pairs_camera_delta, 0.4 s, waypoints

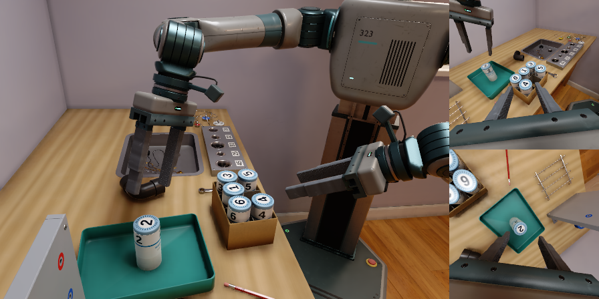R -142 63 583, -25 95 18, -45 5 -89, 78. L 154 72 634, -74 27 62, 51 -37 78, 60. Camera 535, 6 -88 -46

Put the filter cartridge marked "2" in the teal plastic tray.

R: position x=+0 y=-2 z=+0 rotation rx=+0.0 ry=+0.0 rz=-0.1 | L: position x=+0 y=+0 z=+0
